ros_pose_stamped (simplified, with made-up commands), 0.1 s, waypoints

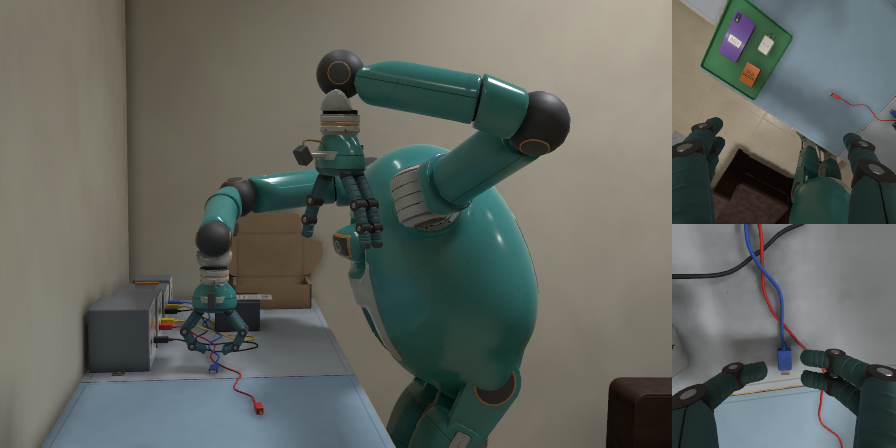R 447 46 796, 0 -1 -100, -99 13 0, 31, tips 0 -25 130, 12 24 131, -12 24 131. L 265 471 1092, 0 0 -100, 50 -87 0, 126, tips 0 75 145, 12 -74 147, -12 -74 147. Base. Camera 454 1600 1224, -16 -98 -10, -99 16 1
right_pose: {position: {x: 0.4465, y: 0.0464, z: 0.7960}, orientation: {x: 0.660, y: -0.751, z: 0.002, w: 0.003}}
right_gripper: {position: 0.0313}
right_thumb: {thumb_x: 0.0000, thumb_y: -0.0247, thumb_z: 0.1300}
right_index: {index_x: 0.0115, index_y: 0.0236, index_z: 0.1308}
right_middle: {middle_x: -0.0115, middle_y: 0.0238, middle_z: 0.1306}
left_pose: {position: {x: 0.2654, y: 0.4715, z: 1.0915}, orientation: {x: 0.966, y: 0.259, z: 0.002, w: 0.002}}
left_gripper: {position: 0.1261}
left_thumb: {thumb_x: 0.0000, thumb_y: 0.0751, thumb_z: 0.1455}
left_index: {index_x: 0.0115, index_y: -0.0740, index_z: 0.1466}
left_middle: {middle_x: -0.0115, middle_y: -0.0740, middle_z: 0.1466}
base: {forward: 0.0000, left: 0.0000, turn_left: 0.000}

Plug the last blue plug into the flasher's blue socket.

right_pose: {position: {x: 0.4466, y: 0.0463, z: 0.7873}, orientation: {x: 0.660, y: -0.751, z: 0.002, w: 0.003}}
right_gripper: {position: 0.0316}
right_thumb: {thumb_x: 0.0000, thumb_y: -0.0248, thumb_z: 0.1299}
right_index: {index_x: 0.0115, index_y: 0.0244, index_z: 0.1308}
right_middle: {middle_x: -0.0115, middle_y: 0.0239, middle_z: 0.1305}
left_pose: {position: {x: 0.2650, y: 0.4717, z: 1.0917}, orientation: {x: 0.967, y: 0.256, z: -0.002, w: 0.000}}
